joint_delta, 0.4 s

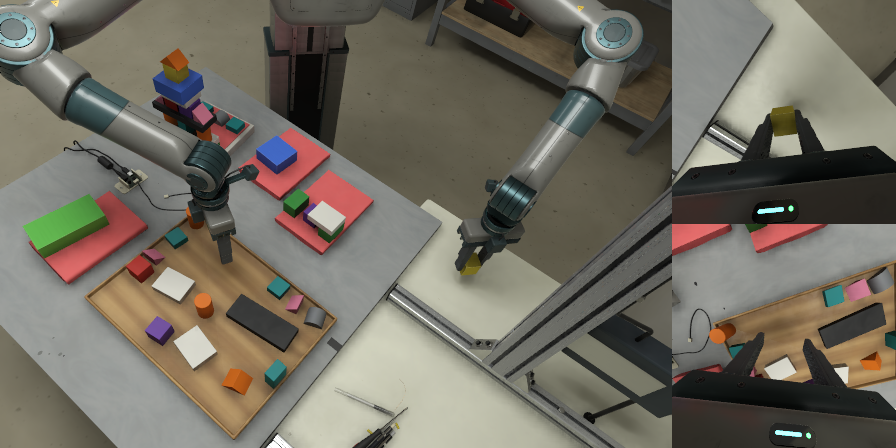R joints 77 53 -105 111 -107 70 -42, 521 -302 116, -1 0 -100, 97 23 0, 73. L joints 86 35 -124 86 -92 53 -130, 632 272 67, 1 0 -100, 5 100 0, 38. Torso joints 817. Base. Camera 1087 -263 1015, -53 21 -82, 21 97 11

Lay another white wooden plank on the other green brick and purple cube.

R483533520462509493638500 L500500500500500500500462 B500500500
